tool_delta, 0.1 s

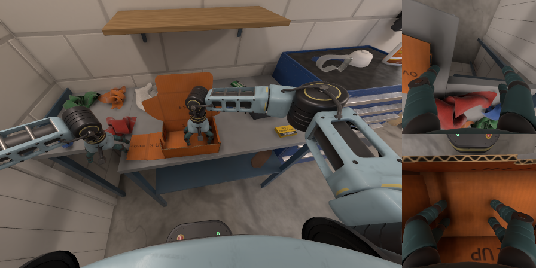R -11 496 358, 0 100 0, -99 0 -12, 74, tips 19 -45 131, 19 45 131, -19 45 131, -19 -45 131. L -380 479 285, -27 95 16, -87 -17 -46, 110, tips 19 66 131, 19 -60 133, -19 -74 127, -19 66 131. Base. Head -6 52. Camera 513, 0 79 62, 100 0 0

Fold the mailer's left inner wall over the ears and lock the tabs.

R500499510500500500497t500504501i500500500m500498500r500501500 L501498495498517495502t500500500i500485494m500508504r500500500 B500500500 E500500
